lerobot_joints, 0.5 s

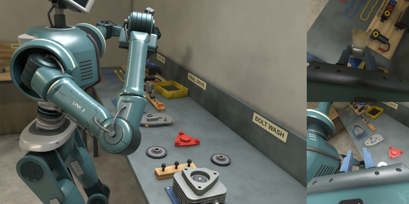R joints 63 32 -23 126 -67 88 3, 299 -48 414, -13 83 -54, 99 6 -14, 28. L joints -1 95 -6 69 -114 96 108, 270 752 209, -34 41 -85, 77 64 0, 38. Torso joints 457. Base. Camera 384 -974 606, -2 93 -37, 100 4 5
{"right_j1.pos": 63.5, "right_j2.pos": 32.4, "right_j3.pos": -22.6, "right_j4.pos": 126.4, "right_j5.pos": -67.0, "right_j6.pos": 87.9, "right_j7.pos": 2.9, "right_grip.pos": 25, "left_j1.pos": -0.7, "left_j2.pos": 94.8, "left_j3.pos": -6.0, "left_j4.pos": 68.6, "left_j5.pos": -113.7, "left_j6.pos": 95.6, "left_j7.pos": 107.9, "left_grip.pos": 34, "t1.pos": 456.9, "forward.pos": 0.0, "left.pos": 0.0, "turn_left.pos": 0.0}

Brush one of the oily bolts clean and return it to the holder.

{"right_j1.pos": 63.5, "right_j2.pos": 32.3, "right_j3.pos": -22.7, "right_j4.pos": 126.4, "right_j5.pos": -67.1, "right_j6.pos": 87.9, "right_j7.pos": 3.0, "right_grip.pos": 25, "left_j1.pos": -0.6, "left_j2.pos": 94.8, "left_j3.pos": -6.1, "left_j4.pos": 68.5, "left_j5.pos": -113.6, "left_j6.pos": 95.5, "left_j7.pos": 107.8, "left_grip.pos": 25, "t1.pos": 456.9, "forward.pos": -5.6, "left.pos": 48.8, "turn_left.pos": 3.7}
